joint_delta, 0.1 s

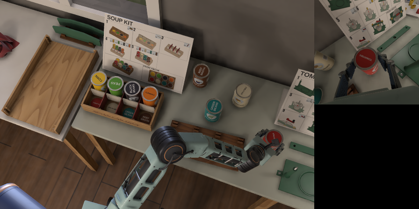R joints 22 51 -39 96 114 34 75, 543 -511 95, 62 -39 -68, -54 -84 -1, 74. Torso joints 320. Camera -12 -242 1575, 37 15 -92, 26 -96 -6

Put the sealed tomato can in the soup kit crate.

R498472492502450504532490
